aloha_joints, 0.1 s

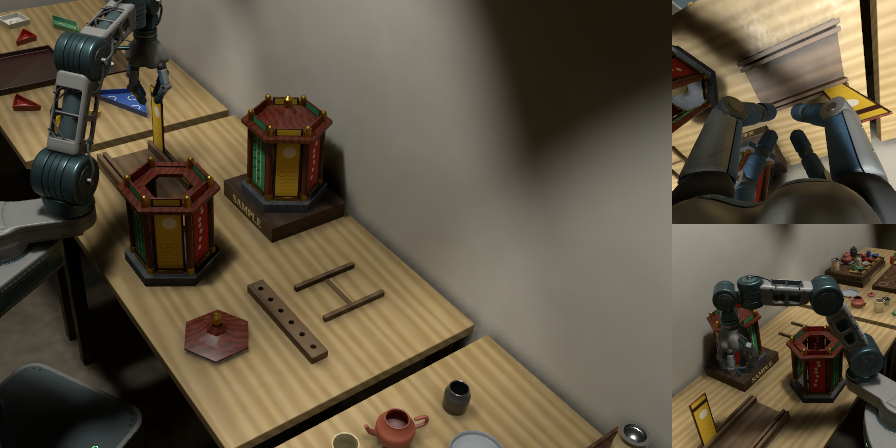R joints 45 -54 21 70 -3 90 18, 581 -52 291, -1 0 -100, 100 -10 -1, 32, tips 0 -26 158, 25 0 158, 0 25 158, -25 0 158. Torso joints 576. Base. Camera -892 -1195 1269, 74 29 -60, 42 -90 8
[0.793, -0.945, 0.359, 1.225, -0.060, 1.567, 0.309, 0.20, 0.000, -0.026, 0.158, 0.025, 0.000, 0.158, 0.000, 0.025, 0.158, -0.025, 0.000, 0.158, 0.576, 0.000, 0.000, 0.000]

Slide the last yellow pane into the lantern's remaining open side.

[0.546, -0.695, 0.442, 1.104, 0.018, 1.598, 0.096, 0.20, 0.000, -0.026, 0.158, 0.025, 0.000, 0.158, 0.000, 0.025, 0.158, -0.025, 0.000, 0.158, 0.576, 0.000, 0.000, 0.000]
